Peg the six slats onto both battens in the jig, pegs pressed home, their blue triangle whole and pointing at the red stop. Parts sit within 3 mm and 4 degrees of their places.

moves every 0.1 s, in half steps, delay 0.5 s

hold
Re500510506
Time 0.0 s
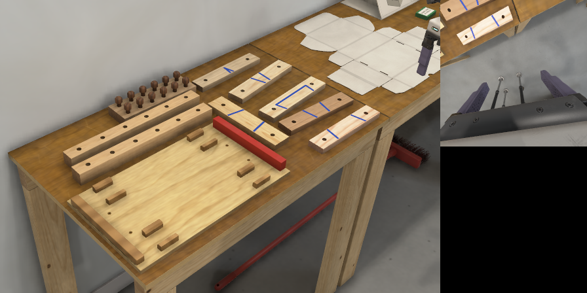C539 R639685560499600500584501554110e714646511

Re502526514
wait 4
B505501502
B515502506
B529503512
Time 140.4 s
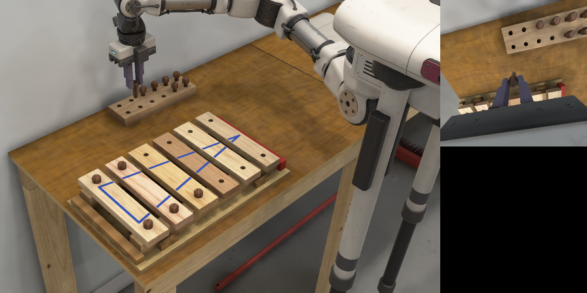C539 R452713567500600501572499569020e539665593

R519514416e469508478
R513518447
R507518475500500500500
R501514493
R500510500
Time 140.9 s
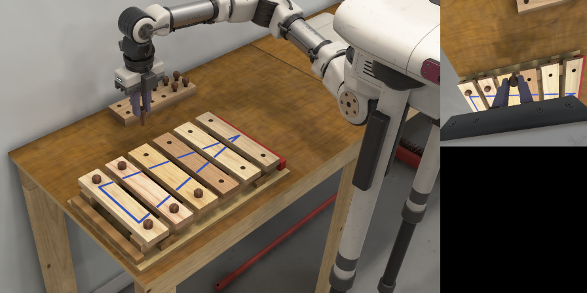C539 R460714538500600501573500569020e534663589

hold
hold
hold
R498514501498500501500
R496526502496500502500
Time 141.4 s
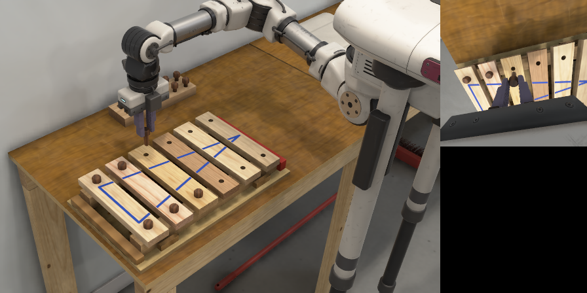C539 R463717525500600500572500569020e530664586

R498532501496500502500
R500526500
R499524498
R499526498
R499534498
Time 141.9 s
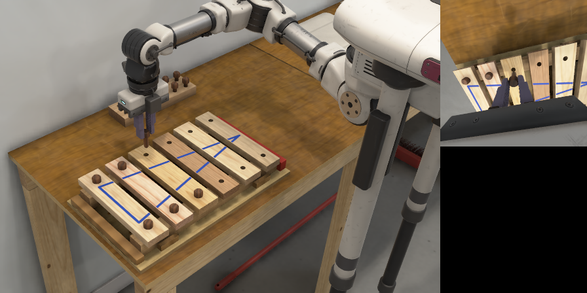C539 R463720525500600500572500569020e530665587

R500540500
R500542500
R500542500
R500536500
R500526500
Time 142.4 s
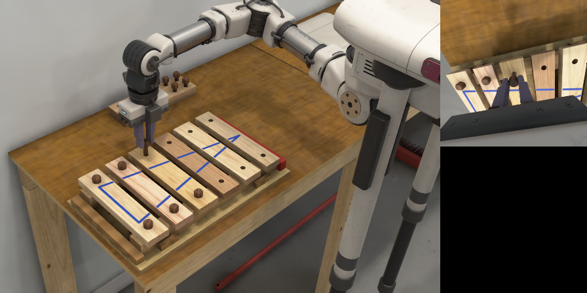C539 R462728525499600499572501569020e530670588

R500518500
hold
hold
R500510500
R500502500498500501512
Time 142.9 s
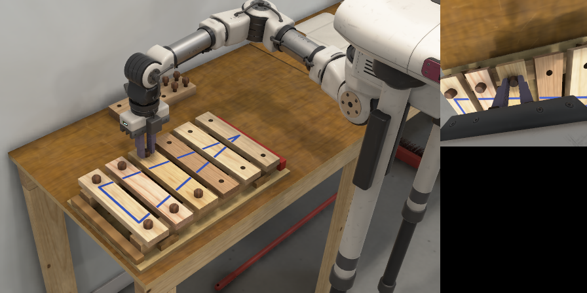C539 R463734525499600499572502569020e530673588

R500500500
hold
R500500500500500500500
hold
hold
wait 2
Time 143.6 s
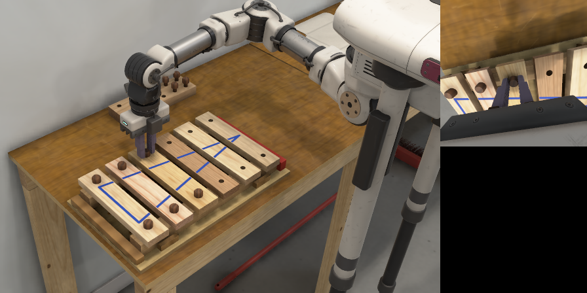C539 R463734525499600499572502569025e530673588

R500490500
R500476500
R499450503
R500432511
R507434543
R512448582
R517468610
R519484618501500497500
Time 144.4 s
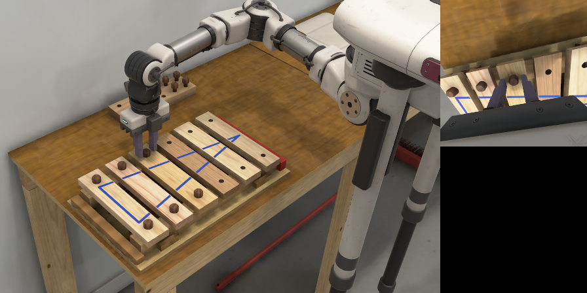C539 R463732525499600498572502569031e530672588

R517496619
R517500619
R518502620502500499500
R518500620
R518502620
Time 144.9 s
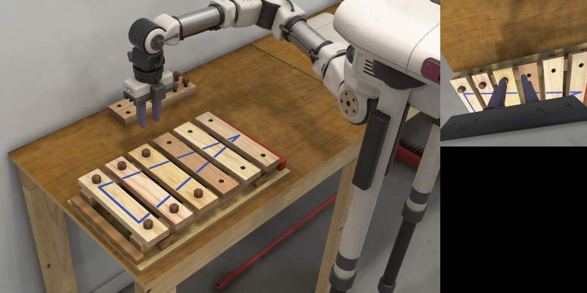C539 R464718539499600498572502569031e539666594

R517502619502500499500
R517502619
R517502619
R516516617
R515534609
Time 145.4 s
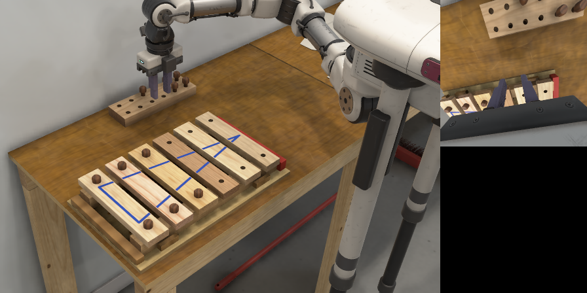C539 R469717569500600499572501569031e554667602

R511554580
R507564549502500499500
R502552521
R501534508
R500516500
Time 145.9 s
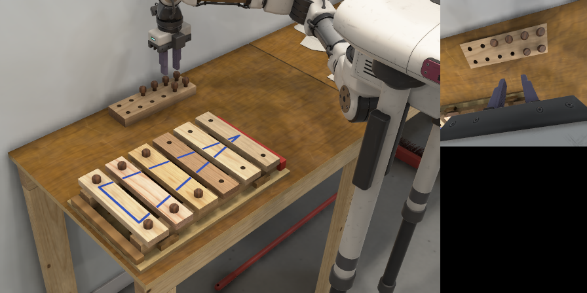C539 R473719599500600499572500569031e564669605

R500510500
hold
hold
hold
hold
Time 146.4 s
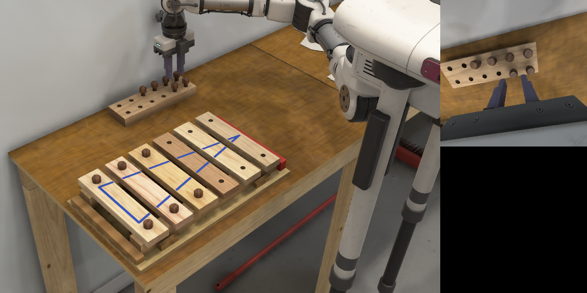C539 R475731611501600500572499569031e566675607

hold
R499512498
R499526498
R500534500
R498532501
R498524501
R500516500
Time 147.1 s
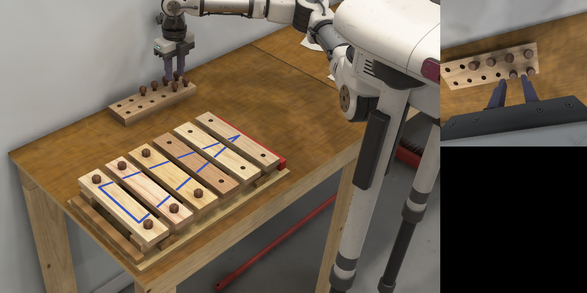C539 R475733611500600500572499569031e566676607

hold
hold
R500500500
R500500500499500503469
hold
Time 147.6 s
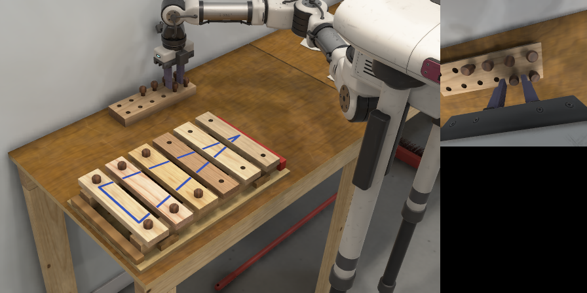C539 R475740611501600500572499569031e566679607

R500500500500500500500
hold
hold
hold
hold
hold
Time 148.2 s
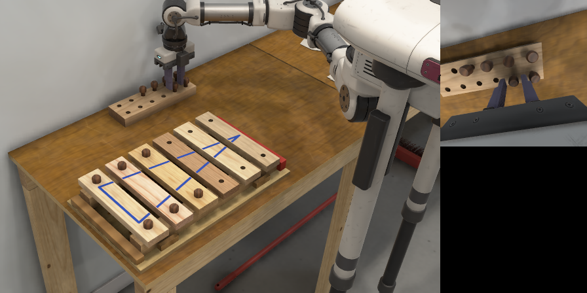C539 R475740612499600500572500569022e566680607

R500490500
R500476500
R501450497
R502428495
R507408480
R515402457
R524418427e517466499
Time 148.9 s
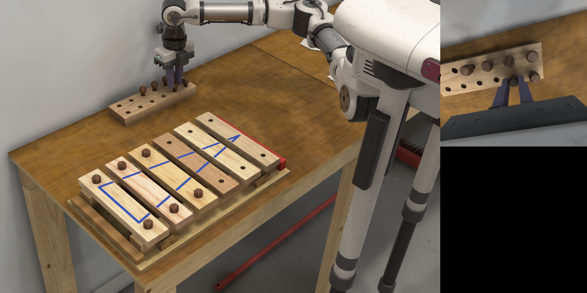C539 R475739611500600500572500569019e566679607

R531442403e520476500
R535472390
R537488385
R538498382
R537502381
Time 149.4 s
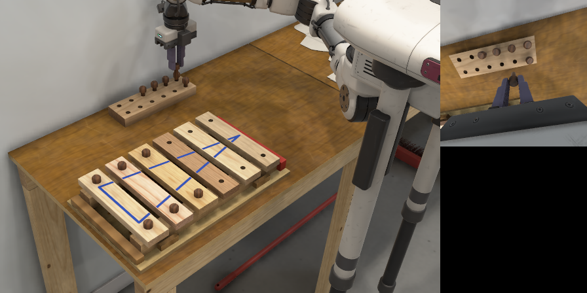C539 R477717603500600500572500569019e568668607

R537502381
R537502381
R538502382
R537502381
R535502381500500500500
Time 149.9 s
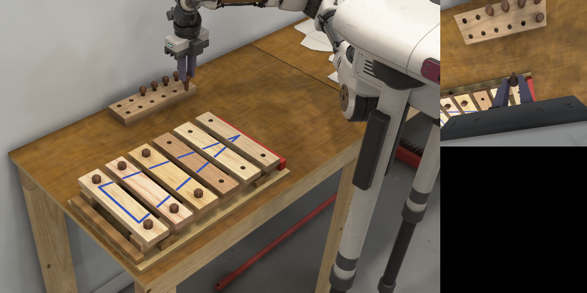C539 R486713578500600501572500569019e571665607

R535502381
R536502383
R536500383
R536500383
R535504386
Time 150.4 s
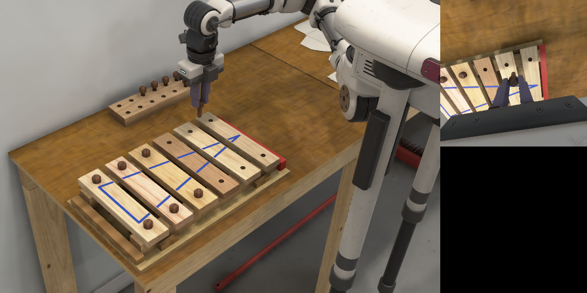C539 R496713545500600501572500569019e565661604

R531510398
R526514418
R515516448
R509518475
R501514493
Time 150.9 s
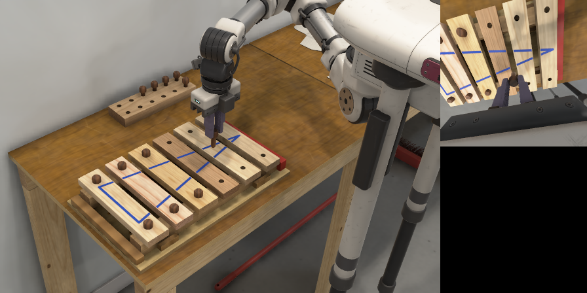C539 R504713518500600501572500569019e552656598

R499508498
hold
R500502500
hold
hold
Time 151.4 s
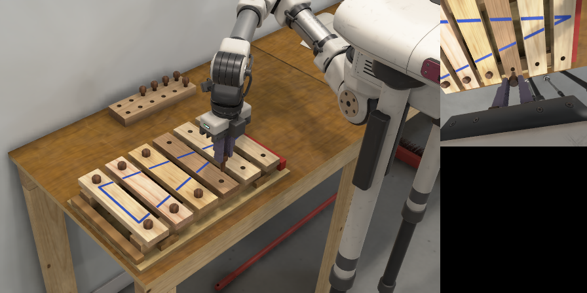C539 R509717503500600500572500569019e538653589

hold
R498512501
R496526502499500498500
R498532501
R498526501
R500524500
R499526498
R500532500
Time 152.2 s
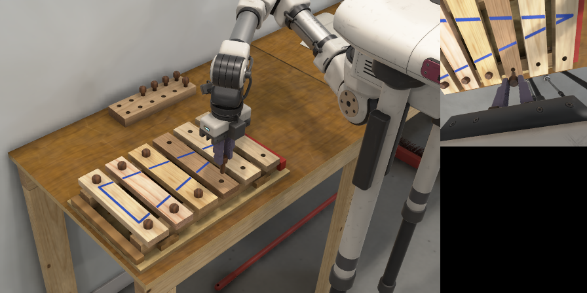C539 R509718503500600500572500569019e538653589

R500538500
R500542500
R500540500
R500534500
R500524500
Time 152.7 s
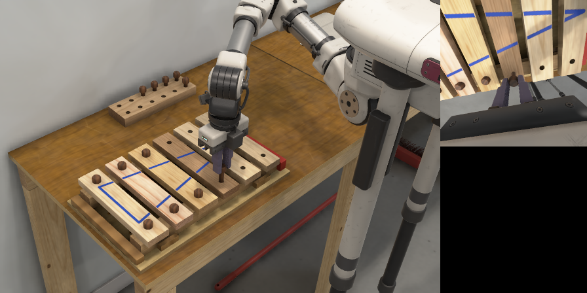C539 R508726503501600500572499569019e536657589

hold
hold
R500516500
hold
hold
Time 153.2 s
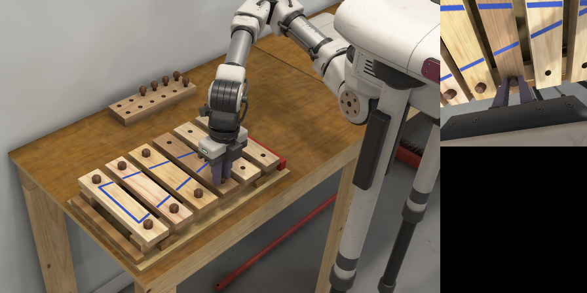C539 R508733503500600500572500569020e535660589

R500508500
R500500500499500498512
hold
hold
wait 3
R500488500
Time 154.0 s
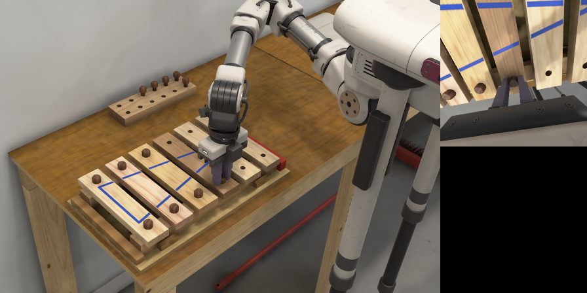C539 R508734503501600500572499569019e535660589

R500474500
R499450503
R494434511
R478434542
R461448573
R449470597
R443486604
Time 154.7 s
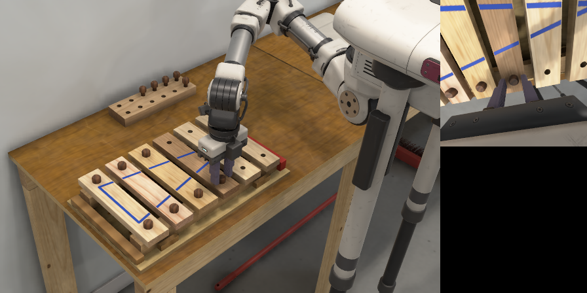C539 R508731503501600500572499569032e535659589

R441496607
R441500607
R442500606
R443500608
R442500606
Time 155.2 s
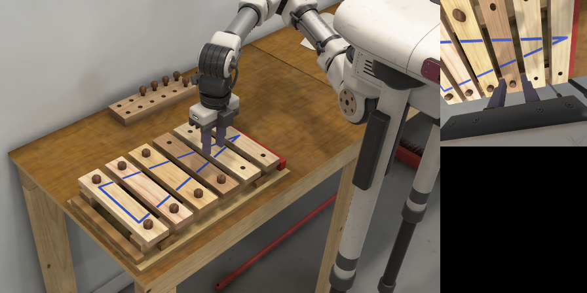C539 R502718516501600499572500569032e546656595

R441502607
R441502607
R441500607
R441500607
R440500605
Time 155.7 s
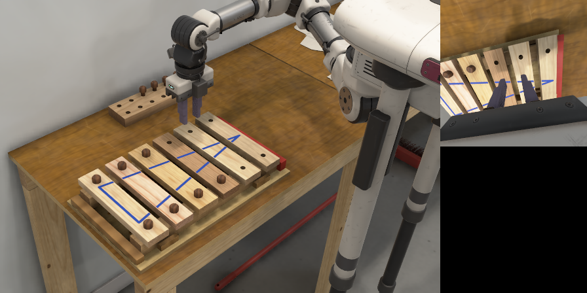C539 R487717543501600499572500569032e556661601

R440502605
R440504605
R443516602
R447532596
R458552572
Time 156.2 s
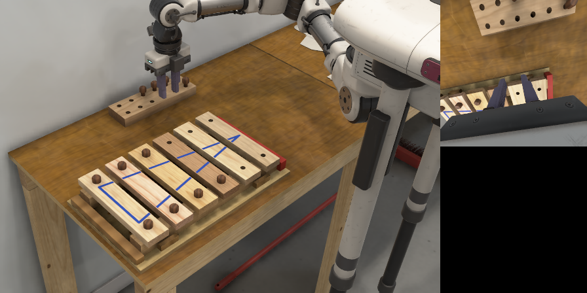C539 R471717573501600500572499569032e556665602

R471564545
R484554520502500504500
R493534505
R500516500
R499510498
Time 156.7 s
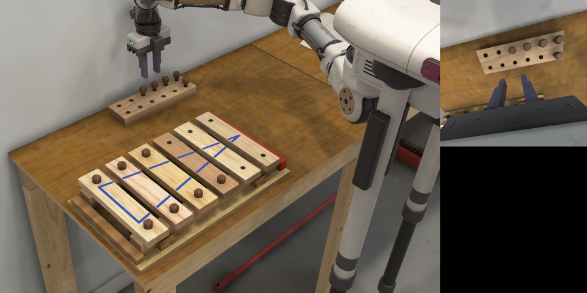C539 R459721596502600500572499569032e548668599

hold
hold
hold
hold
hold
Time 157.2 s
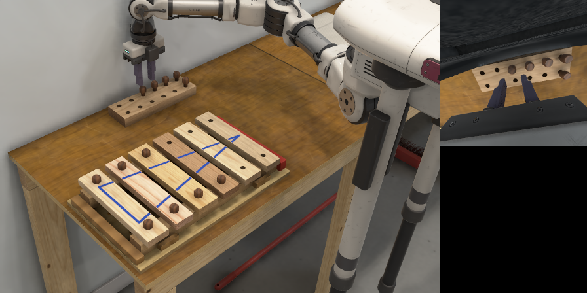C539 R455732603500600500572500569032e546674599

R492502508
R486504514
R486514514499500498500
R492524508
R496530502
R500530500
R501524502
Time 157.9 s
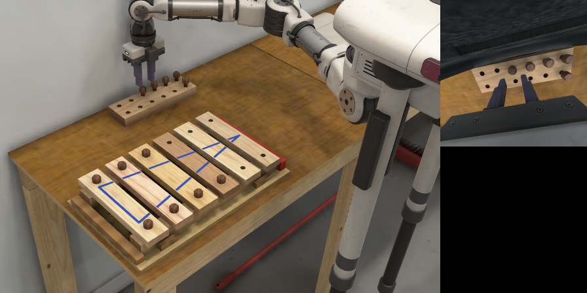C539 R454732603500600501572500569032e544675598

R501518502
R500508500
hold
hold
R500500500500500500469
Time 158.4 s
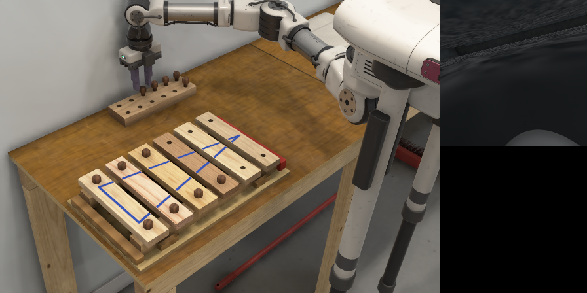C539 R452738605501600500572499569032e543677597

hold
hold
hold
hold
hold
hold
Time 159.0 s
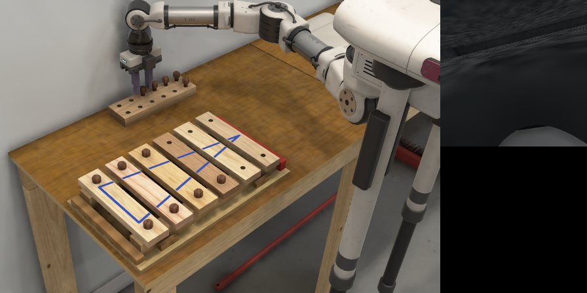C539 R453740605501600500572499569032e543678598

hold
R500484500
R500464500
R499430498
R503408492
R511398469
R523410441
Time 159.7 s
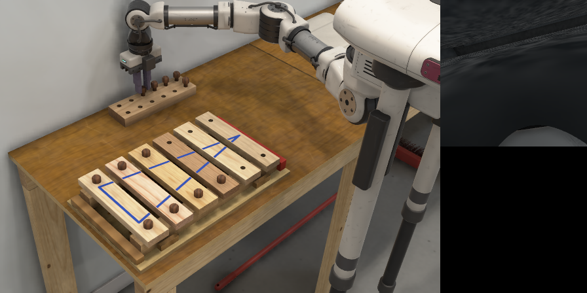C539 R453740605501600500572499569019e543678598

R531436413
R538462398
R542484387
R543496385
R541500381
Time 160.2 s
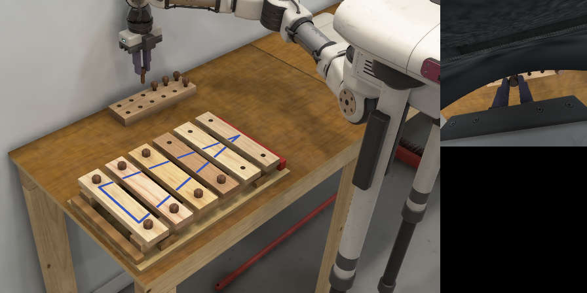C539 R454721601501600500572499569019e544670597

R541502381
R542502383
R540504384500500500500
R537508387
R535514397
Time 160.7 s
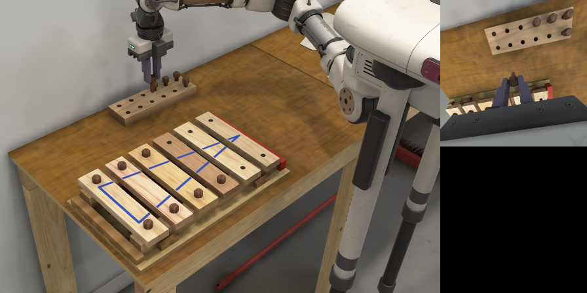C539 R464713571500600500572499569019e550662599

R527518428
R514520462
R505516487
R500510496
R500504500
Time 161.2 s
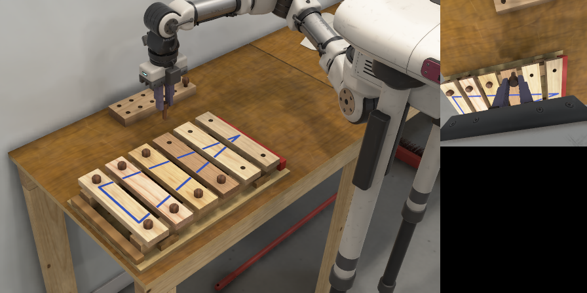C539 R474714543500600501572499569019e547660597

hold
hold
R498516501499500498500
R496530502
R496534502
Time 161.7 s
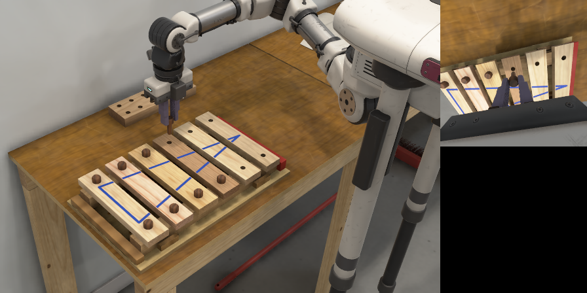C539 R476718538501600500572499569019e545661596

R498528501
R500524500
R500526500
R499532498
R499540498
R499542498
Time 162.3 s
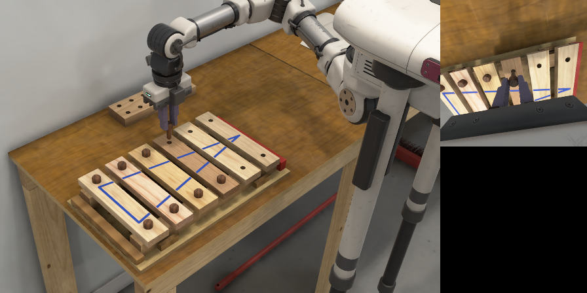C539 R475722538501600500572499569019e545663596

R499542498
R500538500
R500528500
hold
hold
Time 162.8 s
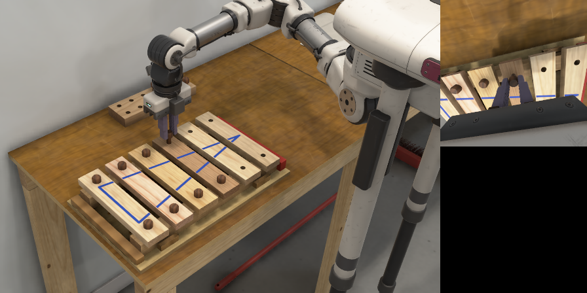C539 R475730538501600500572499569020e544667597

R500510500
R500502500499500498512
R500500500
hold
hold
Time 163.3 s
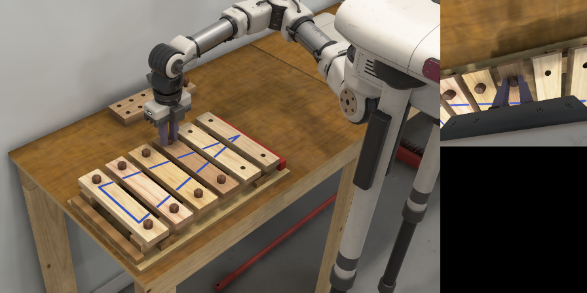C539 R475734538501600501572499569019e544669597

hold
hold
hold
hold
R500482500
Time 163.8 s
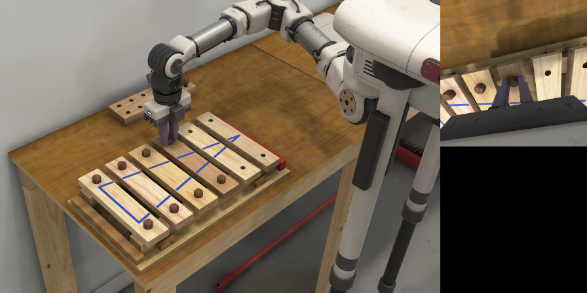C539 R475734538501600500572499569019e544669597

R500466500
R500456500
R500462500
R500474500
R500490500
hold
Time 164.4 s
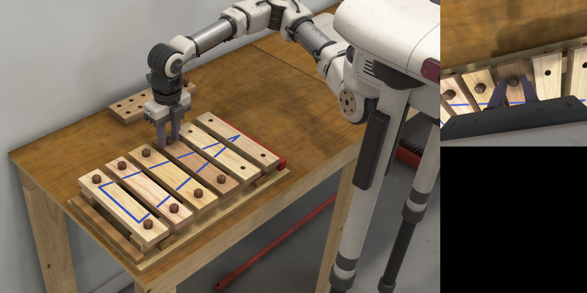C539 R476733538502600500572499569031e544668597

hold
hold
B500498500
B500492500
B500483500
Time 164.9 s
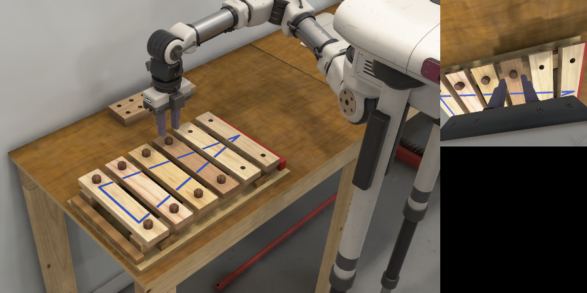C539 R475725538502600500572499569031e544664597

B500473500
B500466500
B500462500
B500461500
B500462500
B501466500
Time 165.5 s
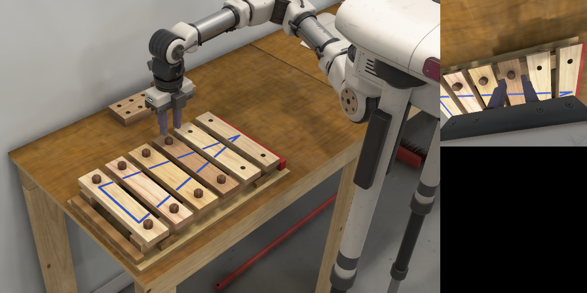C539 R477725540502600500572499569031e546665598

B501472500
B500480500
B500490500
hold
hold
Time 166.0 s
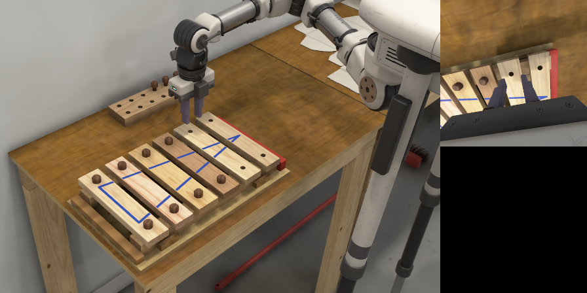C539 R491725553502600500572499569031e559665611

hold
hold
hold
hold
R496500512
